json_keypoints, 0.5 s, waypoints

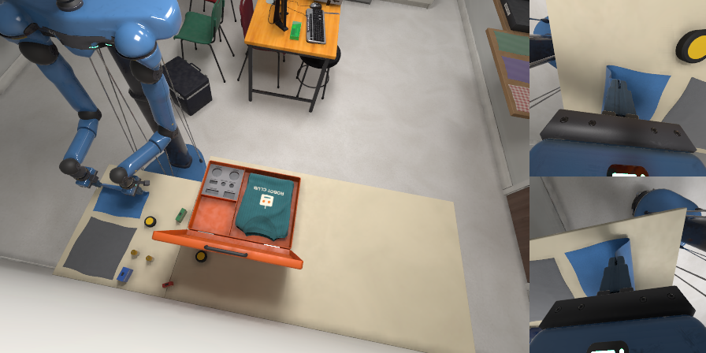R 398 -134 85, -5 1 -100, -100 0 5, 2. L 396 92 85, -6 0 -100, 100 0 -6, 3. Base. Camera 794 766 1377, -43 -3 -90, -18 98 5
{"right": {"points": [404.9, -134.3, 204.8, 409.6, -133.6, 84.4, 387.3, -133.6, 85.6]}, "left": {"points": [402.4, 92.2, 204.7, 406.8, 92.2, 84.2, 384.3, 92.2, 85.5]}, "base": [0.0, 0.0, 0.000]}

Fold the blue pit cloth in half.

{"right": {"points": [465.5, -134.0, 192.7, 469.1, -133.5, 72.3, 449.1, -133.5, 73.4]}, "left": {"points": [463.7, 92.0, 192.2, 466.7, 92.2, 71.8, 446.8, 92.2, 72.9]}, "base": [0.4, -0.5, 0.000]}
